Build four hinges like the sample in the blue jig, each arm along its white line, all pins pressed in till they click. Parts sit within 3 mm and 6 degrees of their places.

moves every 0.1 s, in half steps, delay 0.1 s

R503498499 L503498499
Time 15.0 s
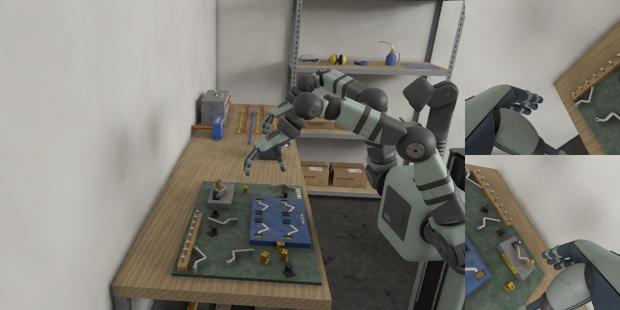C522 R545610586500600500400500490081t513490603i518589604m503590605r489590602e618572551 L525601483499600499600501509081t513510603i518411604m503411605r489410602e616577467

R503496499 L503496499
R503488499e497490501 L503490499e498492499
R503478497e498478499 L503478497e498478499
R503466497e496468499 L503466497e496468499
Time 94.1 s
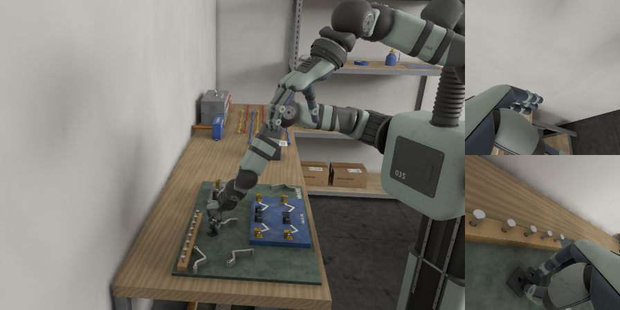C522 R489677526500600500438500578004t513527604i513551605m506537556r492534550e541572519 L530547416500600499591500542081t513510603i518411604m503411605r489410602e621523432

R504476500
R508456501500496500500m500500498r500501498
R514434503500490500500
R521432506500480500500
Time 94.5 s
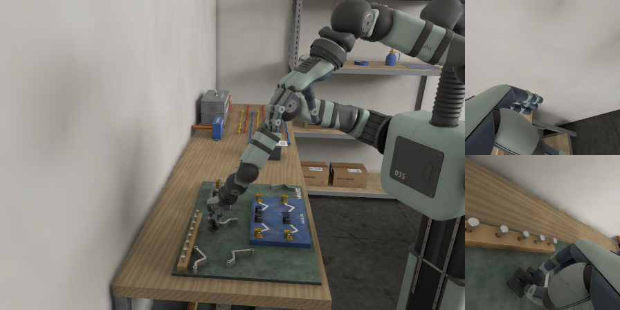C522 R489671526500600500436500577004t513527604i513551605m506537554r492535548e542568520 L529547416500600499591500542081t513510603i518411604m503411605r489410602e621523432

R529448509503472499500
R534470513503466497500m500501499r500501499
R534490511501464496500
R534498511501462498500
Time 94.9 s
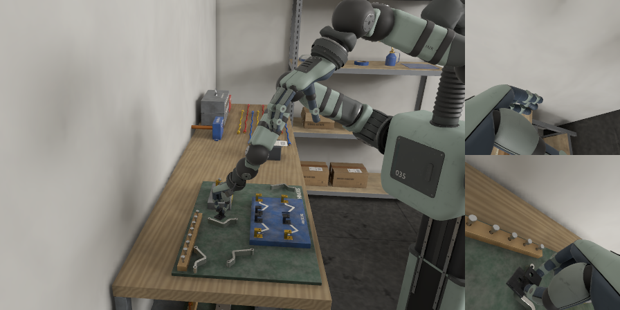C522 R496661529502600501419501558005t513527604i513551605m506538553r492536547e547553529 L530547416500600499591501542081t513510603i518411604m503411605r489410602e621523432

R534498511501462498500
R536498512501464496500
R538498512501464496500
R536498512499464497500
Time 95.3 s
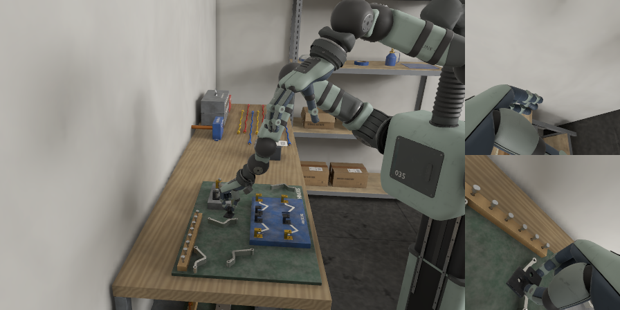C522 R503661532503600503406502533005t513527604i513551605m506538553r492536547e550549538 L530547416500600499591500542081t513510603i518411604m503411605r489410602e621523432

R536498512500462496500
R536498512500462496500
R534498511500462496500
R536500514500462496500
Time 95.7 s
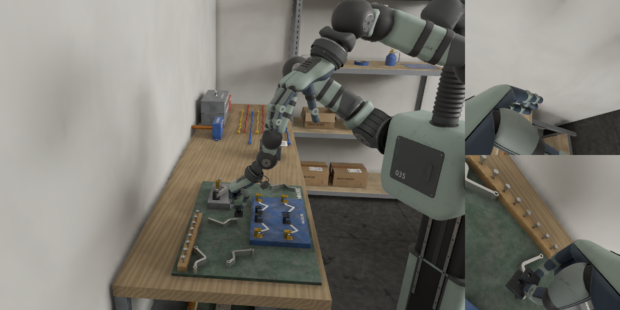C522 R511661535506600503400505506005t513527604i513551605m506538553r492536547e554546549 L530547416500600499591500542081t513510603i518411604m503411605r489410602e621523432

R536500512499462497500e523502558
R536498512499462497500e524502556
R536498512500462496500e525502548
R536498512500462496500
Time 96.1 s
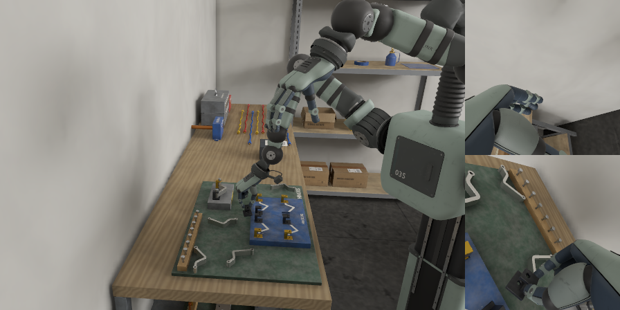C522 R517661537507600504402508481005t513527604i513551605m506538553r492536547e558546559 L530547416500600499591500542081t513510603i518411604m503411605r489410602e621523432

R536498512500462496500
R536498512500462496500
R536498514500462496500
R536498514500464496500
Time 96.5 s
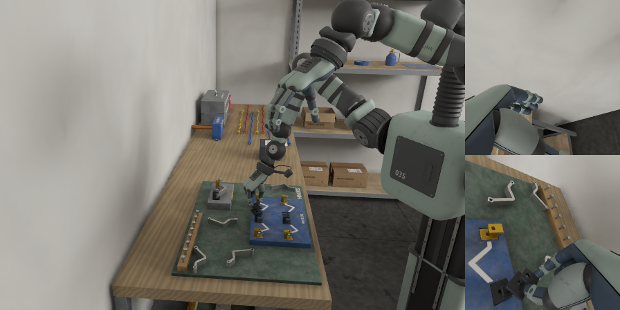C522 R524661540509599506412511454005t513527604i513551605m506538553r492536547e563546566 L530547416500600499591500542081t513510603i518411604m503411605r489410602e621523432

R536498512500464496500
R538500512498462495500e498496495
R536498514498462495500e494496489
R536498514498464495500e498498495
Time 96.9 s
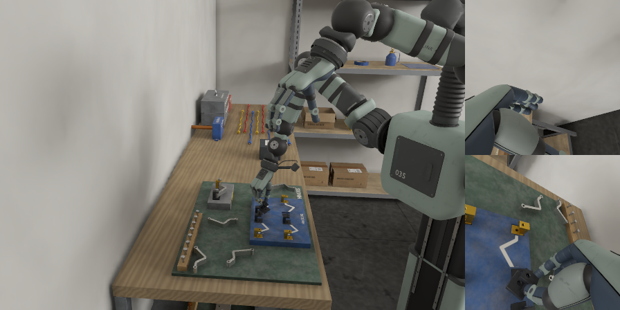C522 R532661543511599507428513431005t513527604i513551605m506538553r492536547e565545568 L530547416500600499591501542081t513510603i518411604m503411605r489410602e621523432

R536498512498464495500e500502500
R536498512498464495500e498502499
R536498514498464493500e496502499
R536500514498464493500
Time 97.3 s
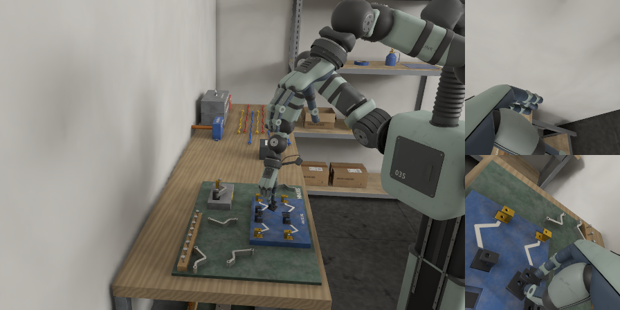C522 R539661546513599509451514414005t513527604i513551605m506538553r492536547e565545568 L530547416500600499591500542081t513510603i518411604m503411605r489410602e621523432

R536500512496464494500
R536500512496464494500
R534506511496464494500
R531518510498468495500
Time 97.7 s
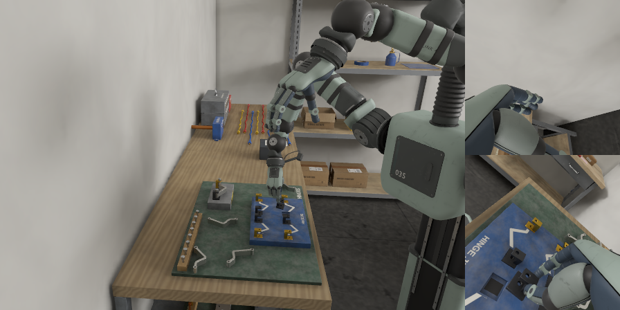C522 R546662549515598510477513404005t513527604i513551605m506538553r492536547e564545567 L530547416500600499591501542081t513510603i518411604m503411605r489410602e621523432

R525532507498476495500
R518534505499484497500
R509528504
R504516500
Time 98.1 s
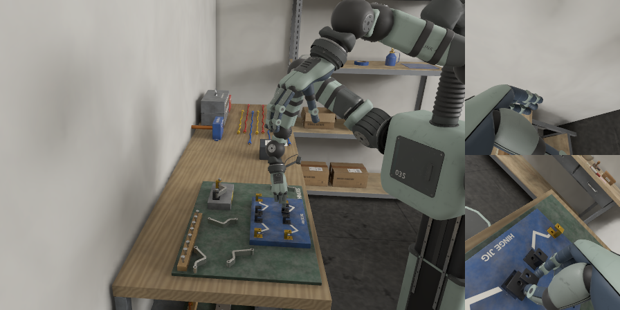C522 R551669551516598511493512401005t513527604i513551605m506538553r492536547e559552567 L529547416500600499591500542081t513510603i518411604m503411605r489410602e621523432

hold
R503498499
R503498499
hold
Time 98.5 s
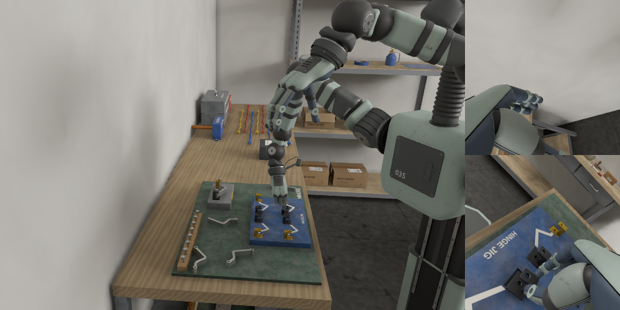C522 R551670551516598511493512401005t513527604i513551605m506538553r492536547e559553567 L530547416500600499591501542081t513510603i518411604m503411605r489410602e621523432

R503498499500500496500
R502498501499502491500
R499496502498504484500
R498496499496506477500
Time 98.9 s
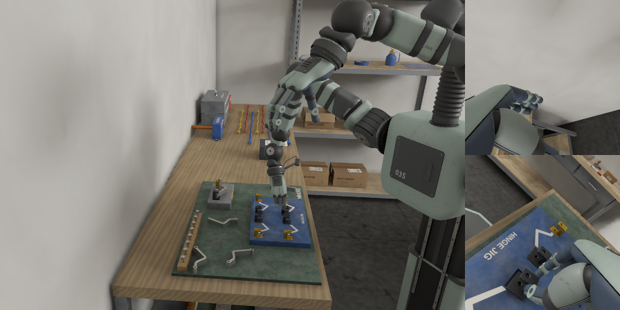C522 R551670551523597510493512401005t513527604i513551605m506538553r492536547e558554568 L530547416500600499591500542081t513510603i518411604m503411605r489410602e621523432

R498496499496506477500
R500498500498504482500
R500500500498502489500
R501502498500500494500
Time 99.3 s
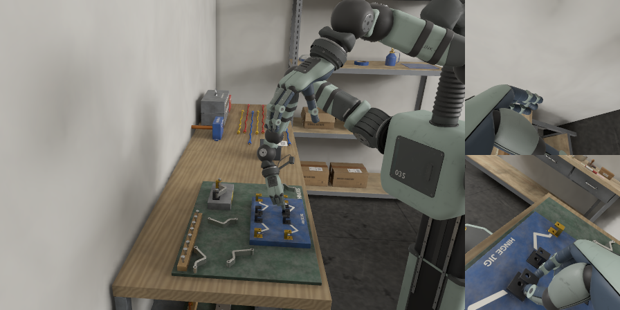C522 R550670551535593507491511401005t513527604i513551605m506538553r492536547e557557568 L530547416500600499591500542081t513510603i518411604m503411605r489410602e621523432

R501504496
R501506496
R499504497
R496500500
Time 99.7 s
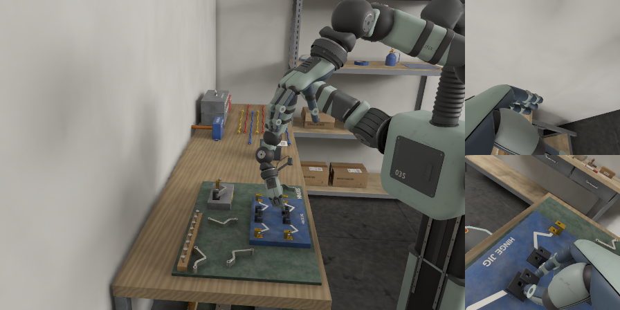C522 R550671551537593508492512401005t513527604i513551605m506538553r492536547e556559568 L530547416500600499591501542081t513510603i518411604m503411605r489410602e621523432

R496500499
R498500493t501509498i502489496
R503500493496500505500
R507502498491500514500
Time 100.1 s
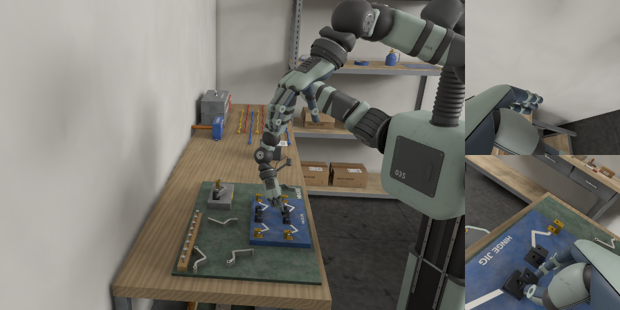C522 R549672550536593507491510401006t513526604i513550605m506538553r492536547e556560569 L530547416500600499591500542081t513510603i518411604m503411605r489410602e621523432

R509502504486500520500
R511502504484500520500
R510502502487500517500t500506499i500496499
R508500501492500510500t500501500i500501500
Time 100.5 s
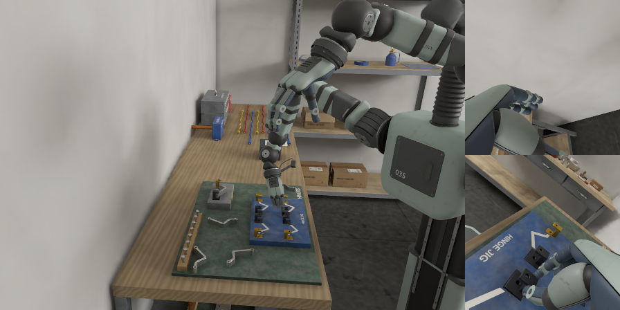C522 R550672551523597497491499400006t513525605i513549605m506538553r492536547e560561574 L530547416500600499591501542081t513510603i518411604m503411605r489410602e621523432

R504500500496500505500t500499500
Ri500501500
Rt500499500i500501500
hold
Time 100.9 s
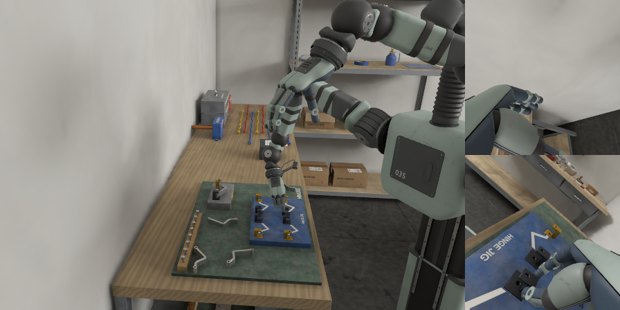C522 R550672551521598495491497400009t513523605i513551605m506538553r492536547e560561575 L530547416500600499591500542081t513510603i518411604m503411605r489410602e620523432

Rt500496499i500505500
Rt500495499i500506500m500501503r500499504
Rt499497499i499506500m500499505
R503496499r500500505
